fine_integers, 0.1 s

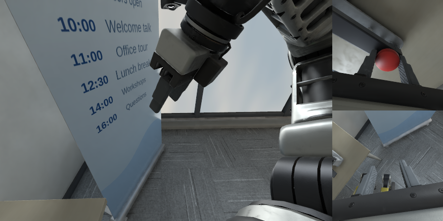R 288 -197 1093, 47 11 -88, 23 -97 0, 49. L 427 331 842, 0 0 -100, 28 96 0, 45. Base. Camera 111 -56 1207, 67 -53 -52, -62 -78 0
28784,-19717,109340,-29713,-3408,-7618,4880,42660,33102,84189,4388,31072,61,4490,0,0,0

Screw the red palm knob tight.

28773,-19701,109348,-29715,-3407,-7619,4880,42674,33103,84189,4835,31000,28,3856,-2,-2,0
